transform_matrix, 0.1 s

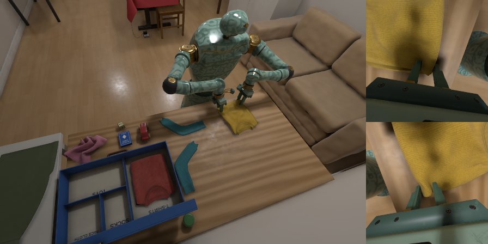R 459 -96 779, 18 21 -96, 98 0 18, 29. L 443 66 779, 17 -20 -97, -99 0 -17, 30. Base. Camera 1035 -587 1677, -51 20 -84, 31 95 4
right matrix: -0.039 0.984 0.176 0.459 0.978 0.002 0.208 -0.096 0.204 0.180 -0.962 0.779; gripper: 0.029
left matrix: -0.035 -0.985 0.169 0.443 -0.980 0.000 -0.200 0.066 0.197 -0.172 -0.965 0.779; gripper: 0.030
base: 0.000 0.000 0.000

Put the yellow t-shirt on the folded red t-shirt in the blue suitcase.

right matrix: -0.038 0.984 0.176 0.463 0.978 0.001 0.208 -0.096 0.204 0.180 -0.962 0.778; gripper: 0.025
left matrix: -0.035 -0.985 0.167 0.446 -0.980 0.001 -0.201 0.065 0.198 -0.171 -0.965 0.778; gripper: 0.027
